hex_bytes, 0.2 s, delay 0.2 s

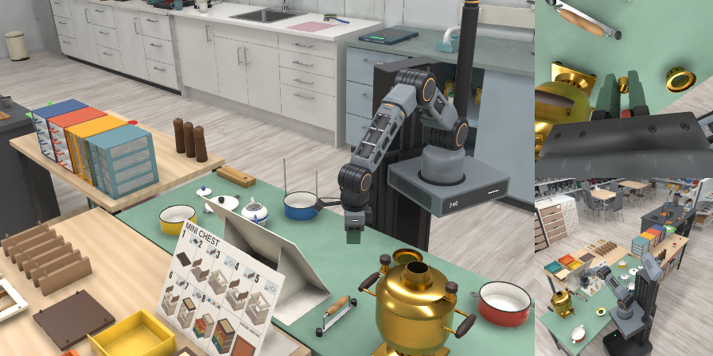R 197 865 1308, -1 100 0, 10 0 99, 15. Base. Camera 1816, -3 45 89, 100 6 0

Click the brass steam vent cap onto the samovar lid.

6CD67D7417F6814613FEA800800800
